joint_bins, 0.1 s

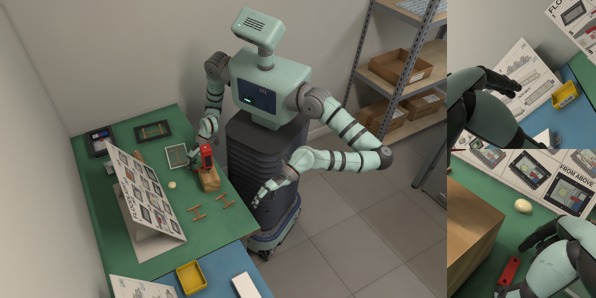R joints -2 16 -29 136 17 -105 100, 359 -143 22, 17 29 -94, 87 -50 0, 33, tips 13 8 104, 13 71 105, 6 37 62. L joints 13 74 -7 137 51 -59 65, 463 267 210, 44 -13 -89, -86 23 -45, 81, tips 13 10 103, 18 -89 104, 3 -89 105. Torso joints 246. Base. Camera 1069 595 1165, -54 -44 -71, -60 80 -4

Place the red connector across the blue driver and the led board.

128 129 128 126 127 131 128 106 128 128 128 128 128 128 128 128 128 128 128 128 128 128 128 128 255 128 128 128 128 128 128 128 128 128 128 128 128 128
